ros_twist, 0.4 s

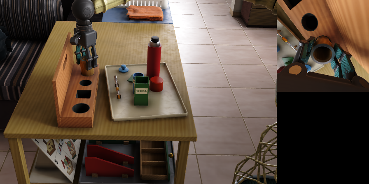R 941 -62 104, -1 0 -100, 82 -57 -1, 55. Camera 502 1185 838, 14 -82 -56, -98 -19 3

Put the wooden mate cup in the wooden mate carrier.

twist: {linear: {x: 0.000, y: 0.001, z: -0.053}, angular: {x: 0.00, y: 0.00, z: 0.00}}
gripper: {position: 0.049}
